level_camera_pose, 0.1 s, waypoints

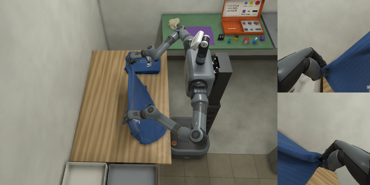R -140 1459 1346, -45 89 0, -89 -45 2, 0, tips 15 39 124, 24 52 125, 6 50 126, -13 48 121. L -147 1482 822, -44 90 2, 90 44 -2, 2, tips 14 -36 124, 24 -54 125, 6 -55 126, -13 -47 121. Base. Camera 1758, -4 81 58, 100 5 0
R465865586455589500411455502000t500500500i500500500m500500500r500500500 L463871455456590502590544498002t500500500i500500500m500500500r500500500 B500500500

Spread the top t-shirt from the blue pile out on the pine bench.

R465865587455589501411455502001t506532485i499482492m500490494 L463870455456590501590544499000t506469486i499518492m500512494
